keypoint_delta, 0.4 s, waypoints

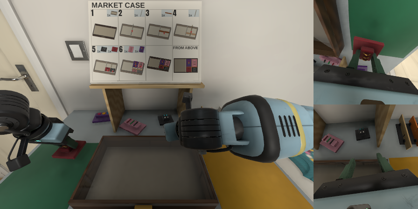R 75 303 310, -4 71 71, 98 -10 16, 63. L -312 335 269, 2 93 36, -100 0 6, 33. Base. Head 0 32. Camera 419, 0 53 85, 100 0 0

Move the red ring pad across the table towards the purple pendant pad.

R486522554501483517504501497 L493541501511501498485501501 B500500500 E500500
